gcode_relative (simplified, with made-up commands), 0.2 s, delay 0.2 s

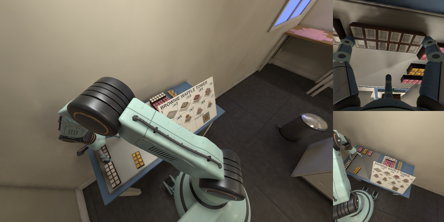R 434 309 30, 2 -18 -98, 92 -37 9, 142, tips 0 -84 145, 72 43 145, -65 37 148. Base. Camera 32 166 700, 48 -36 -80, -60 -80 0

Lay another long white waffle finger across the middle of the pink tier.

G91 G1 X0.8 Y-15.6 Z38.8 A0.8 B-0.2 C-6.8 S142.1
